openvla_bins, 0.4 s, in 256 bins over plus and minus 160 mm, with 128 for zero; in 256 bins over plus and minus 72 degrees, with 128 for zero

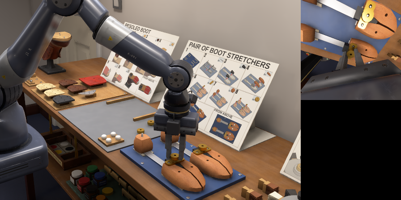R 67 147 1036, -1 94 35, 96 11 -25, 23. Base. Camera 577, 2 -93 -36

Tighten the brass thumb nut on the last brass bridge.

128 129 128 127 209 159 0 128 128 128
